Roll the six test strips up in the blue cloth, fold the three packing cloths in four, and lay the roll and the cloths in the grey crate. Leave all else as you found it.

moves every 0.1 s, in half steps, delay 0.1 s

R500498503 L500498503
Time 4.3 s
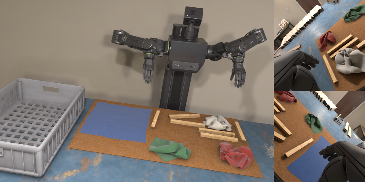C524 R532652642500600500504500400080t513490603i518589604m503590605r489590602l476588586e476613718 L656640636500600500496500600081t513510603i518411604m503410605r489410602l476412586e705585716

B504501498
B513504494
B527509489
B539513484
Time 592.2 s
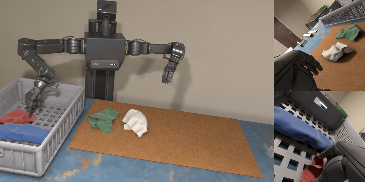C524 R386680564497600494459493409046t513499606i515582606m505534567r492530562l484529562e346625645 L556652641493599484538517591040t513487604i518434605m503435605r489434602l477432592e579628740

Rl500501497
Rm500500499r500500499l500500498
Rt500509501i500495501r500501498l500501497
R498500499500496500500t500515501i500489501
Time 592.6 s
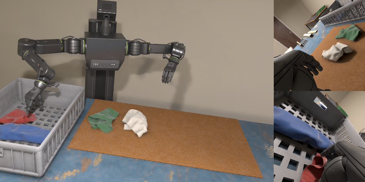C524 R386680564497600494459493409059t513490603i513588604m505536563r492532557l482532552e346625645 L556652641493599484538517591040t513487604i518434605m503435605r489434602l477432592e579628740

R498502496500492500500t500515501i500488501r500501499l500500499
R496504495503488500500t500512500i500491499
R496504492503486500500t500512500i500492499
R496502492503486500500t500512500i500490500
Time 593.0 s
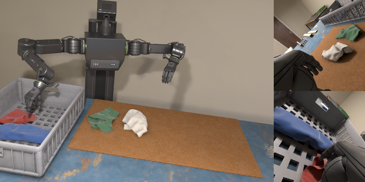C524 R385681563497600494462493408036t513506605i513574606m506536562r492534555l482533550e346625645 L556652641493599484538517591040t513487604i518434605m503435605r489434602l477432592e579628740

R496502492501486498500t500504500i500489500
R496504492501486498500t500502500i500495500
R496504492501486498500t500502500i500496500
R497504493501488498500
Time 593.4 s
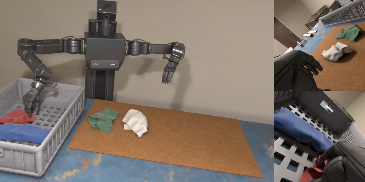C524 R385681562498600495470495405022t513515605i513563605m506536562r492534555l482533550e346625645 L556652641493599484538517591040t513487604i518434605m503435605r489434602l477432592e579628740

R496502495501490498500i500496500
R498502496500492500500t500507499i501491499m500500498r500500498l500500498e500496500
R498502499502494501500t500501500i499500500m500501500r500500501l500501500e504492498
R500500500500496500500i499502500m500500501r500500501l500500501 Le501500498
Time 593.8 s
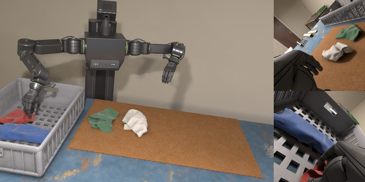C524 R384682560499600496476496403016t513518605i513558605m506536562r492534555l482533550e345626645 L556652641493599484538517591040t513487604i518434605m503435605r489434602l477432592e579628740

R499500502l500500501
hold
hold
hold
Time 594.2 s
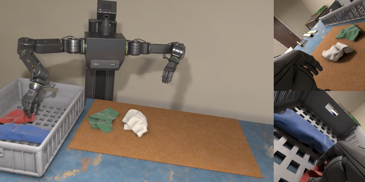C524 R384682560499600496478496402017t513518605i512560605m506536563r492534556l482533550e346624645 L556652641493599484538517591040t513487604i518434605m503435605r489434602l477432592e579628740

R500506497
R499512494
R499520492
R496522492
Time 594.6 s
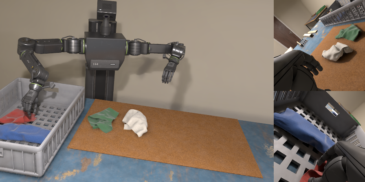C524 R384683560499600496478496402017t513518605i512560605m506536563r492534556l482533550e346624645 L556652641493599484538517591040t513487604i518434605m503435605r489434602l477432592e579628740

R496524495
R497526498502500501500
R498526499
R500526500
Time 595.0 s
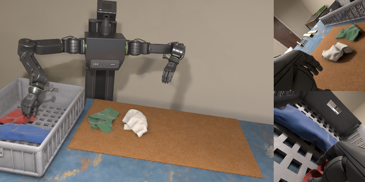C524 R384688558499600497478496403017t513518605i512560605m506536563r492534556l482533550e347626644 L556652641493599484538517591040t513487604i518434605m503435605r489434602l477432592e579628740

R500522500
R499518502
hold
hold
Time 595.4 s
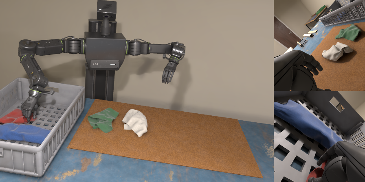C524 R384692558499600497478497402017t513518605i512560605m506536563r492534556l482533550e348627642 L556652641493599484538517591040t513487604i518434605m503435605r489434602l477432592e579628740

hold
hold
R500498503t499506500i500495500
R501498506
Rt500506500i501494500
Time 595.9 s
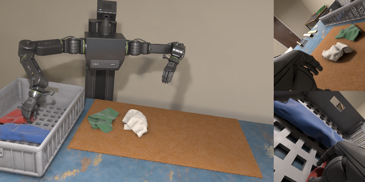C524 R384693558499600497478497402014t513520605i512558605m506536563r492534556l482533550e348627642 L556652641493599484538517591040t513487604i518434605m503435605r489434602l477432592e579628741

R500498507t500505500i500494500
R500498507t500505500i500495500
R501500508t500505500i500494500
R501500508501500498500t500505500i501494500
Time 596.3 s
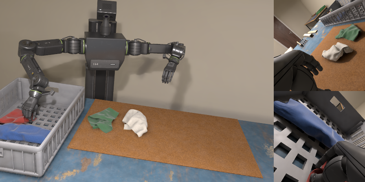C524 R384693559499600497478497402004t512527605i513551606m506536563r492534556l482533550e348627643 L556652641493599484538517591040t513487604i518434605m503435605r489434602l477432592e579628740

R501500508t500505500i501494500
Rt500505500i501494500
R501498506t500506500i501494499
R501498506t500506500i501494499
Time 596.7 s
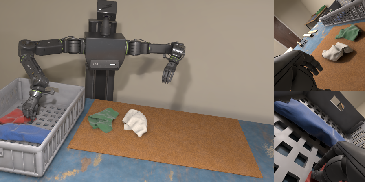C524 R384693560499600498478498402000t513532605i514545606m506536563r492534556l482533550e347627643 L556652641493599484538517591040t513487604i518434605m503435605r489434602l477432592e579628740

R501498508t500507499i501494498
Rt501508498i501495498
R500498507t501511497i501493498m500500498r500500499l500500499
R500498507t502515496i502489496m500500497r500500497l501500498
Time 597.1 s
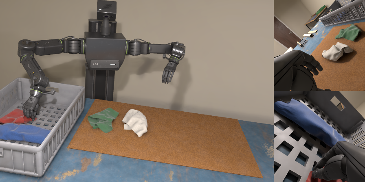C524 R384693561499600498478497402000t512534606i515541605m506536563r492534556l482533550e347627644 L556652641493599484538517591040t513487604i518434605m503435605r489434602l477432592e579628740

R500498507
Rm500500497l501500498
Rt503513496i497491496m500500497r500500498l501500498
R500500503t503512496r500500498
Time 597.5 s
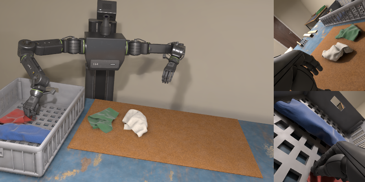C524 R385692562499600498478498402000t510539605i520538604m505537559r492533553l483533548e346627644 L556652641493599484538517591040t513487604i518434605m503435605r489434602l477432592e579628740

Ri498492496m500500497r500500498l500500498
Rt505500500i498503501r500500498l500500498
Rt505498500m500499499r500501500l499501500
R498496503m500499502r500501502l500500502
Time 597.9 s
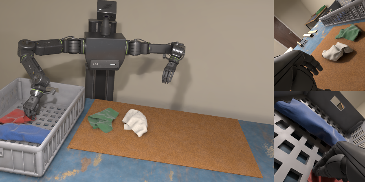C524 R385693562499600498478498402000t507539604i515540605m505538557r492533550l482533545e346627644 L556652641493599484538517591040t513487604i518434605m503435605r489434602l477432592e579628740

R497490508m500499504r499500503l500500503
R497484510497500500500t505500500i500502501r500500503l500500503
R496482512m500500502l500500502
R496484512t505500500r500500502
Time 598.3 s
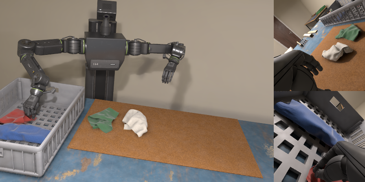C524 R384691563499600497478497402000t507537604i515540605m505537561r492534554l482533549e345627645 L556652641493599484538517591040t513487604i518434605m503435605r489434602l477432592e579628740

Rm500500501
Ri500503501
Ri500502501
Rt504501500
Rt504502500i501500500r500500499
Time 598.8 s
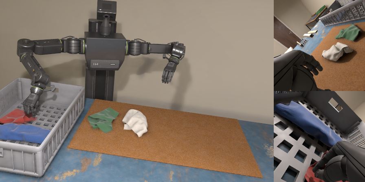C524 R384690564499600497478496402000t507537603i515540605m505537562r492534555l482533549e344627647 L556652641493599484538517591040t513487604i518434605m503435605r489434602l477432592e579628740

R500496503t504504499i501499500m500500498r500500498l500500499
R502490501t504503499m500500497l500500498
R501482498r500500498
R501476498503500500500t503499500i500502500r500501498
R501476498m500500501r500501500
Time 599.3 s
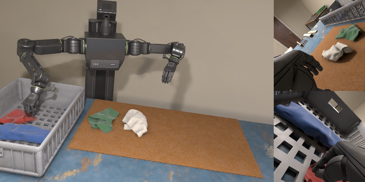C524 R384688564499600496478496402000t508538603i516539605m505537559r492534553l482533548e344627647 L556652641493599484538517591040t513487604i518434605m503435605r489434602l477432592e579628740

R501478498t503499500i500503501r500500501l501500501
R501484498m500500502r500500502
R500490500t503501500
Rt503502500i500501500
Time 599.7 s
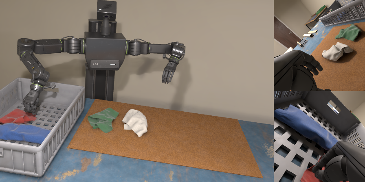C524 R384685563499600498478498402000t508536603i516539604m505537560r492534553l482533548e344626646 L556652641493599484538517591040t513487604i518434605m503435605r489434602l477432592e579628740

Rm500500499r500500499
Rt503500500i500502501l500500499
Ri500504501
Rm500500501r500500501l500500501
R500498500t503499500i501504501m500500501r500500501l500500501
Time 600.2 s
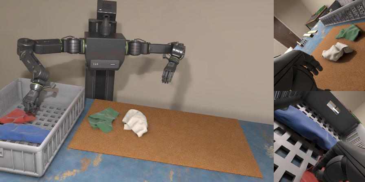C524 R384684563499600498478498402000t508536603i516539604m505537560r492534553l482533548e344625646 L556652641493599484538517591040t513487604i518434605m503435605r489434602l477432592e579628740

R499500494501502498500t503492502i501510503m500500501
R499500487503502500500t503483501i500520503m500500501r500500501l500500501
R500500483503504500500t502481501i499523502m500500502
R500500483t501486500i498518500r500500501
R502504484501504498500t501494500i498508498
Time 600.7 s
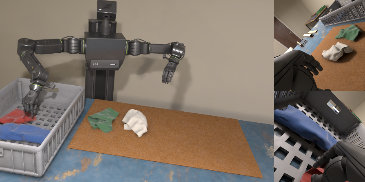C524 R384685561500600499477499403010t510522604i517555608m505536562r492534555l482533549e346625645 L556652641493599484538517591040t513487604i518434605m503435605r489434602l477432592e579628740

R499508487503504500500
R499512492503504500500t501500500i498499499
R498516496503504500500
R497518500503504500500
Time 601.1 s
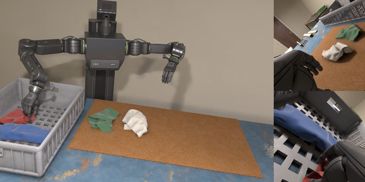C524 R385686559500600501475501403020t511516604i514562606m505537563r492534555l482533550e348625642 L556652641493599484538517591040t513487604i518434605m503435605r489434602l477432592e579628740

R497518500503504500500
R496518502501506498500t501501500i499499499
R496516502500508500500
R493512503500512500500
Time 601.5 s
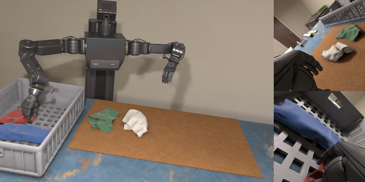C524 R384689558501600502472503404019t512517604i513561606m505537563r492534555l482533550e349626641 L556652641493599484538517591040t513487604i518434605m503435605r489434602l477432592e579628741

R492508504499516502500
R489506505497518500500
R488504506496518502500
R489502505496518502500
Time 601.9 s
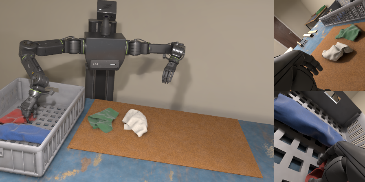C524 R383691559500600502464502407019t512517604i513561605m505537563r492534555l482533550e350627641 L556652641493599484538517591040t513487604i518434605m503435605r489434602l477432592e579628741

R489500505497516500500
hold
hold
hold
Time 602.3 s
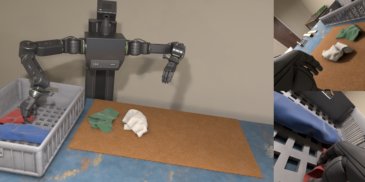C524 R381692559500600500456500410019t512517604i513561605m505537563r492534555l482533550e350627641 L556652641493599484538517591040t513487604i518434605m503435605r489434602l477432592e579628741

R499500502496500502500
R499502502492500504500t500504500i500496500
R498502503489500505500
R499502504489500505500t500504500
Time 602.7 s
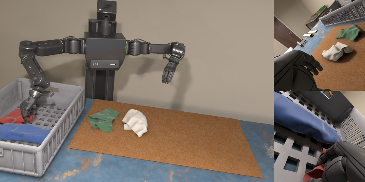C524 R381692559499600498455498411017t512518604i513560605m505537563r492534555l482533550e349628641 L556652641493599484538517591040t513487604i518434605m503435605r489434602l477432592e579628741

R498502506t500503500i500496500
Rt500503500
R501500506t500503500i500496500
R501498506t500503500i500496500
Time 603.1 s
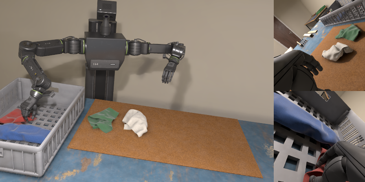C524 R381693559497600494456493411011t513522604i513555605m505537563r492534555l482533550e349628642 L556652641493599484538517591040t513487604i518434605m503435605r489434602l477432592e579628740

R501498508t500503500i500496500
Rt500503500i500496500
R500500507t500503500i501496500
R501500506t500504500i501496500
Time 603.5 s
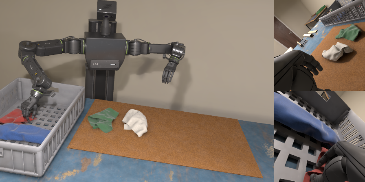C524 R381693560497600494455493411005t513526604i513551605m505537563r492534555l482533550e348628642 L556652641493599484538517591040t513487604i518434605m503435605r489434602l477432592e579628740

R503500507i501496500
R503498507t500504500i500496500
R500498507t500504500i500496500
R500498507t500504500i500495500
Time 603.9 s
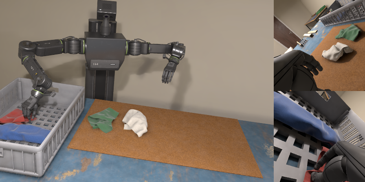C524 R382693561497600494456493411000t513530604i514546605m505537563r492534555l482533550e348628643 L556652641493599484538517591040t513487604i518434605m503435605r489434602l477432592e579628740

R500500507t500504500i501495499
R503500507t500505500i501494498
R501500506t500506500
Rt500505499
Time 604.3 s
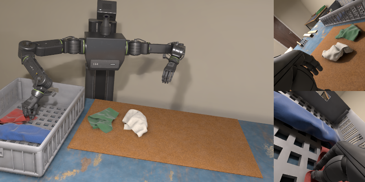C524 R382693562497600494455493411000t513531605i514542605m505537563r492534555l482533550e347628643 L556652641493599484538517591040t513487604i518434605m503435605r489434602l477432592e579628740

Rt501511497i502491497m500500498r500500499l500500499
Rt501512496m500500497r500500497l500500498
hold
R499498502m500500497l501500498
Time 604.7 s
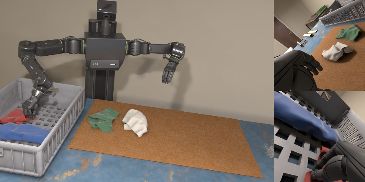C524 R382693562497600494456493411000t513532606i516541605m505537560r492534553l482533548e347628643 L556652641493599484538517591040t513487604i518434605m503435605r489434602l477432592e579628740

R498492506i500491496m500500497r500500498l501500498
R497486510r500500498
R498482513m500500498
R499484512t501510497r500501499l500501499
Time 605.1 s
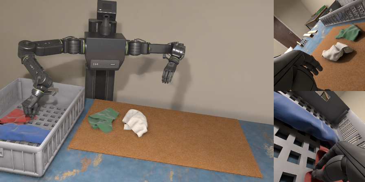C524 R382691563497600494455493411000t512533605i514542605m505537557r492534551l483533546e347628644 L556652641493599484538517591040t513487604i518434605m503435605r489434602l477432592e579628740

R499488509
Rm500500499r499501499
hold
hold
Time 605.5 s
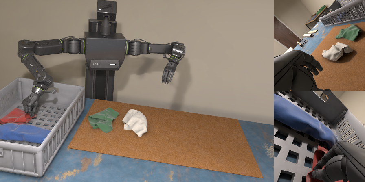C524 R381690564497600494455493411000t512533605i514542605m505537556r491535550l482534545e346628645 L556652641493599484538517591040t513487604i518434605m503435605r489434602l477432592e579628740

R497498508500498500500
R495498514503496500500
R493498517503494500500
R492500519503494500500
R492500519503494500500
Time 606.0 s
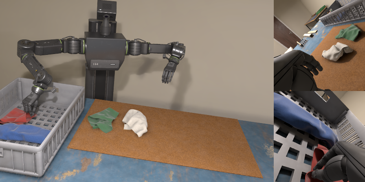C524 R381690566497600495458494410000t512533605i514542605m505537556r491535550l482534545e344628646 L556652641493599484538517591040t513487604i518434605m503435605r489434602l477432592e579628740

R493500520504492498500
R493500517504492498500
R493504517505492496500
R492506514507492497500
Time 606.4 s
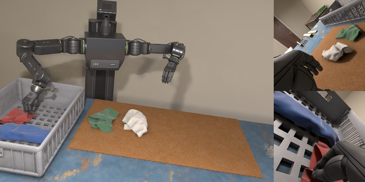C524 R380690569498600497462496408000t512533605i514542605m505537556r491535550l482534545e342628649 L556652641493599484538517591040t513487604i518434605m503435605r489434602l477432592e579628740

R494508513507494497500
R497506508
R499504504501498498500
hold
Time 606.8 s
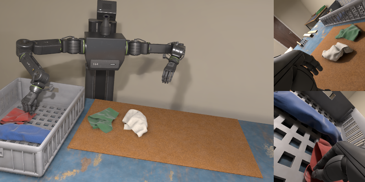C524 R379691571500600500465500406000t512533605i514542605m505537556r491535550l482534545e341629651 L556652641493599484538517591040t513487604i518434605m503435605r489434602l477432592e579628740

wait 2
R499498502t501508497i501492497
R500496500t501500499i500501500m500500503r500500502l500500501e505492496
R500494500t501492499i499511500m500500505
R502492501t501490499i498514500m500500505r501498504l501498503
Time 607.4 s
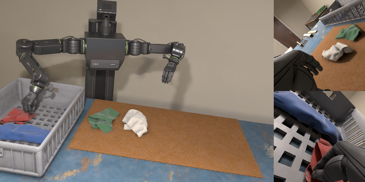C524 R379691571500600500465500406000t511532605i514543605m505537556r491535550l482534546e341628651 L556652641493599484538517591040t513487604i518434605m503435605r489434602l477432592e579628740

R502492501t501490500i498513500m500500504r500498503l501498503
R502492501t500494500i499507500r500499503
R502492501t500498500i500502500l500500501
R502490501
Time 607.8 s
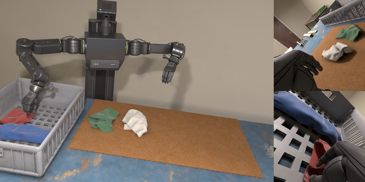C524 R379690571500600500465500406011t512522604i512557605m505537562r492533554l483532549e341627651 L556652641493599484538517591040t513487604i518434605m503435605r489434602l477432592e579628740

R502490501l500501501
R502488501
R503488500
R503488500
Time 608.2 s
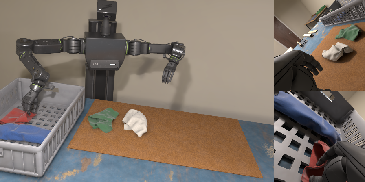C524 R379689571500600500465500406012t512522604i513557605m505537562r492533555l482533550e341627651 L556652641493599484538517591040t513487604i518434605m503435605r489434602l477432592e579628740

hold
hold
hold
R502488501499498502500
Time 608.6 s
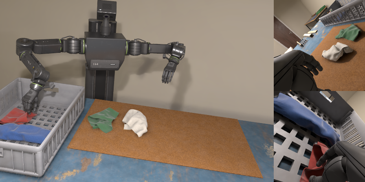C524 R380688570500600500465500406012t512522604i513557605m505537562r492533555l482533550e341627651 L556652641493599484538517591040t513487604i518434605m503435605r489434602l477432592e579628740

R503474502499496502500
R509452501497494500500
R512436504494490501500
R518422506494488501500
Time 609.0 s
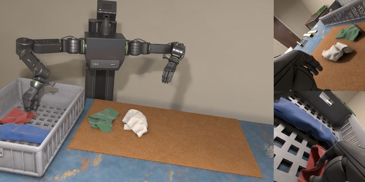C524 R381683570500600499467499406012t512522604i513557605m505537562r492533555l482533550e341626651 L556652641493599484538517591040t513487604i518434605m503435605r489434602l477432592e579628740

R520412509493486503500
R524408512493484503500
R526408516492484501500
R526408516492484501500
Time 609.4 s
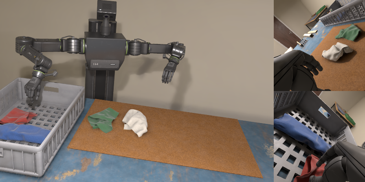C524 R384668571498600495475494403012t512522604i513557605m505537562r492533555l482533550e339624653 L556652641493599484538517591040t513487604i518434605m503435605r489434602l477432592e579628740

R527408517492484501500e498480506
R529408518492482501500e502472504
R533410519492482501500e506472499
R546420518493482500500
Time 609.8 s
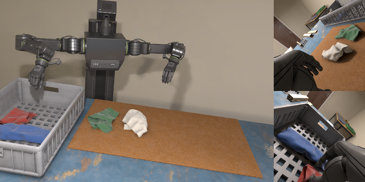C524 R389652574498599489485489402012t512522604i513557605m505537562r492533555l482533550e339621654 L556652641493599484538517591040t513487604i518434605m503435605r489434602l477432592e579628740

R560434516494484501500
R577456513497484500500
R587472508500486500500e537464462
R595484508500486500500e544454462
